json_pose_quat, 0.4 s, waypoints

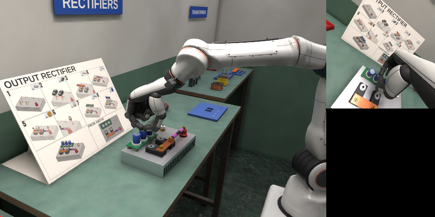R 576 267 87, 2 1 -100, 100 3 2, 0, tips 24 54 153, 27 74 155, 9 62 105, -14 57 94, -30 55 85. Base. Camera 155 950 476, 43 -83 -36, -87 -48 6
{"arm": {"position": [0.576, 0.267, 0.087], "rotation": [0.004, 0.697, 0.717, 0.012], "gripper": 0.000, "thumb": [0.024, 0.054, 0.153], "index": [0.027, 0.074, 0.155], "middle": [0.009, 0.062, 0.105], "ring": [-0.014, 0.057, 0.094], "little": [-0.030, 0.055, 0.085]}, "base": [0.000, 0.000, 0.000]}

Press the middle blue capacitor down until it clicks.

{"arm": {"position": [0.572, 0.265, 0.056], "rotation": [0.002, 0.697, 0.717, -0.001], "thumb": [0.024, 0.056, 0.155], "index": [0.027, 0.074, 0.157], "ring": [-0.014, 0.058, 0.093], "little": [-0.030, 0.055, 0.084]}}
